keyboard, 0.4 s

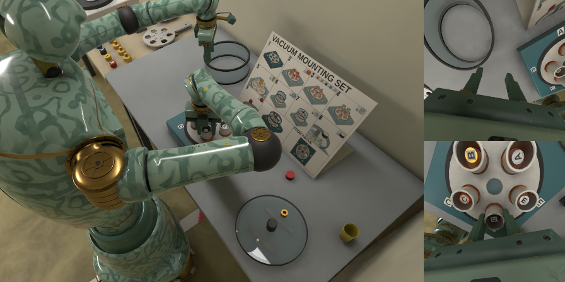R -62 754 586, 1 100 0, 100 -1 -10, 38. L -47 676 893, 1 100 1, -17 1 -98, 50. Base. Camera 842, -5 81 58, 100 6 0

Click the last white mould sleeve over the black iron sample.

R> a1 f3 z12
